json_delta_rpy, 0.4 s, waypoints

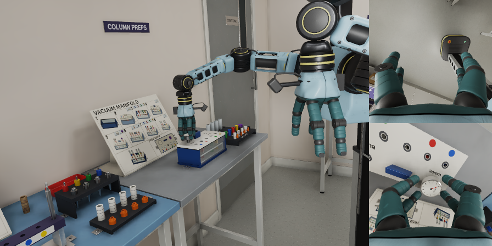R 580 -185 120, 0 0 -100, 16 99 0, 41, tips 18 -28 131, 19 29 131, -19 29 131, -19 -28 131. L 291 418 265, 0 0 -100, 0 -100 0, 112, tips 19 66 131, 19 -66 131, -19 -66 131, -19 66 131. Base. Camera 510 972 451, 7 -97 -23, -99 -5 -9

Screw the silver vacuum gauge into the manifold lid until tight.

{"right": {"position": {"x": 0.5, "y": -0.1, "z": -0.1}, "rotation": {"roll": 0.0, "pitch": 0.4, "yaw": 59.9}, "grip": 0.36, "thumb": {"thumb_x": -0.3, "thumb_y": 0.3, "thumb_z": 0.0}, "index": {"index_x": 0.0, "index_y": -0.7, "index_z": 0.0}, "middle": {"middle_x": 0.0, "middle_y": -1.0, "middle_z": 0.0}, "ring": {"ring_x": 0.0, "ring_y": -0.1, "ring_z": -0.1}}, "left": {"position": {"x": 0.3, "y": 0.1, "z": -0.1}}, "base": {"forward": 0.2, "left": -0.2, "turn_left": 0.0}}
